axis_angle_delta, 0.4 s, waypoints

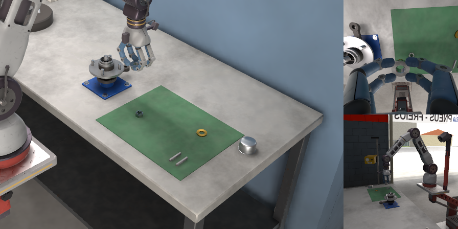R 759 -11 161, 0 -1 -100, -2 -100 1, 20, tips 18 -19 130, 18 17 130, -18 17 131, -18 -18 131. Base. Camera -210 -1051 1049, 59 53 -61, 70 -72 5

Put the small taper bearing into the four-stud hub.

position: 0.6 14.3 -0.4; rotation: 0.03 0.03 1.00 16.1; gripper: 0.5; thumb: 0.0 0.3 -0.2; index: 0.0 -0.4 -0.2; middle: 0.0 -0.6 -0.3; ring: 0.0 0.6 -0.3
